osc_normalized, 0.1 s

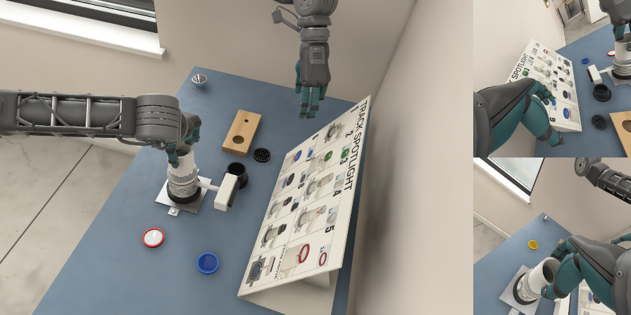R 513 -120 155, 1 0 -100, -28 96 -1, 52, tips 14 12 125, 23 79 125, 6 78 125, -10 43 56. L 679 136 202, -2 3 -100, -62 79 3, 71, tips 15 -4 125, 23 -90 126, 6 -90 126, -10 -40 66. Base. Camera 893 -536 788, -32 56 -76, 84 54 4

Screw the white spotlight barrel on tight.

[-0.003, 0.001, 0.000, 0.003, 0.000, -0.274, 0.22, 0.000, 0.000, 0.000, 0.000, 0.000, 0.000, 0.000, 0.000, 0.000, 0.000, 0.000, 0.000, 0.000, 0.000, 0.000, 0.000, 0.000, 0.000, -0.48, 0.000, 0.000, 0.000, 0.000, 0.000, 0.000, 0.000, 0.000, 0.000, 0.000, 0.000, 0.000, 0.000, 0.000, 0.000]
